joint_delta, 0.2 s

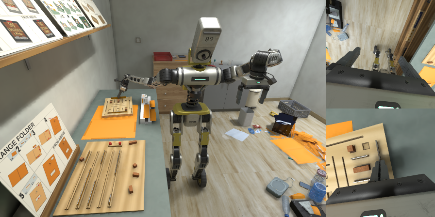R joints -59 13 113 50 -113 70 -43, -361 -635 890, 5 -47 -88, -99 -11 0, 3. L joints 130 30 -110 81 -56 97 -133, 464 156 1226, 0 0 -100, 0 -100 0, 110. Torso joints 466. Base. Camera 1208 -336 1603, -87 7 -48, 8 100 2

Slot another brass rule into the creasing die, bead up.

R512492501507504486492498 B500500500
